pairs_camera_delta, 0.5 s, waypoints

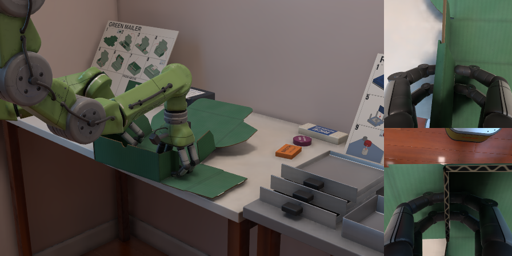R -40 123 1452, 0 94 33, -78 -20 59, 0, tips 20 -7 129, 18 5 129, -18 5 129, -18 -5 129. L -186 50 1639, 29 65 70, 80 24 -55, 17, tips 18 17 129, 18 -16 129, -18 -15 128, -18 18 128. Base. Camera 1373, -1 -94 -33

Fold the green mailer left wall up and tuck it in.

R: position x=+0 y=+0 z=+1 rotation rx=-0.1 ry=+0.1 rz=+0.1 grip=+1 thumb thumb_x=-1 thumb_y=+16 thumb_z=-13 index index_x=-1 index_y=-26 index_z=-23 middle middle_x=+0 middle_y=-27 middle_z=-22 ring ring_x=+0 ring_y=+26 ring_z=-22 | L: position x=+4 y=-8 z=-5 rotation rx=+0.5 ry=+2.5 rz=-0.6 grip=-1 thumb thumb_x=+0 thumb_y=+0 thumb_z=+0 index index_x=+0 index_y=+1 index_z=-1 middle middle_x=+0 middle_y=+3 middle_z=+0 ring ring_x=+0 ring_y=+0 ring_z=+1 | base forward=+0 left=+0 turn_left=+0.0
